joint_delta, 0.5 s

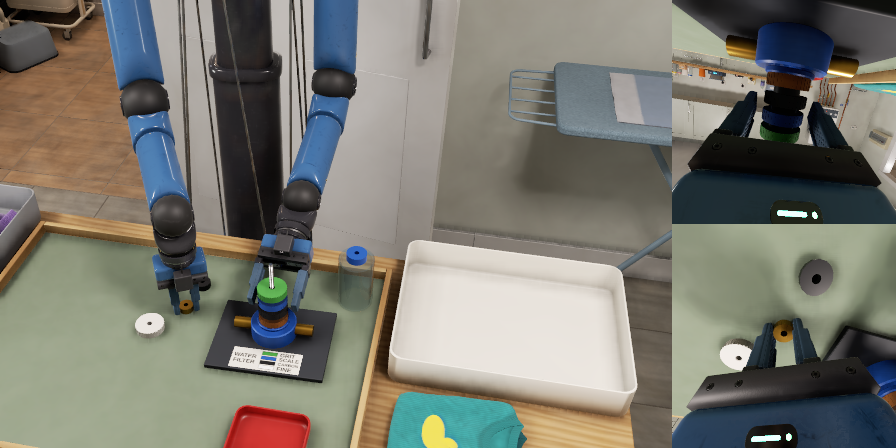R joints -18 18 69 0 -87 1, 520 -73 26, 0 0 -100, -30 95 0, 27. L joints -12 -6 86 3 -10 -3, 582 107 104, 92 -20 -34, 22 98 0, 72. Torso joints 832. Base. Camera 1611 207 1134, -77 1 -64, 0 100 1

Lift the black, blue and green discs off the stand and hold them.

R500500499500501496541 L500501500501499499471 B500500500
